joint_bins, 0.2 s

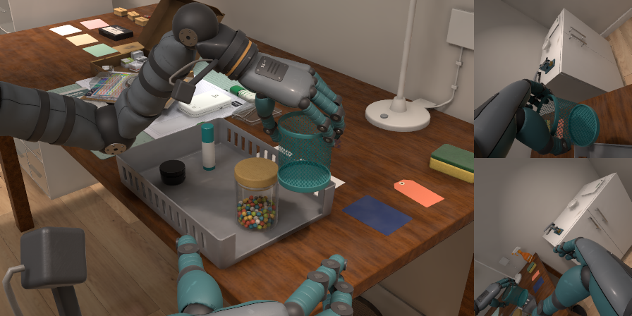R joints 44 37 -8 100 -95 63 -116, 524 -113 1065, 4 99 -16, 99 -5 -9, 96, tips 15 -12 123, 21 106 124, 4 106 125, -13 107 122, -28 104 102. L joints 49 37 -9 104 35 -92 -13, 551 296 961, 31 29 -90, -91 36 -20, 74, tips 16 -3 125, 21 -90 126, 4 -93 125, -13 -91 121, -27 -90 109. Torso joints 619. Camera 553 -453 1355, -12 86 -50, 99 13 -1

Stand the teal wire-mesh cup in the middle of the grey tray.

128 128 128 128 128 128 128 255 128 128 128 128 128 128 128 128 128 128 128 128 128 128 128 128 138 134 147 117 104 151 157 128 128 128 128 128 128 128 128 128 128 128 128 128 128 128 128
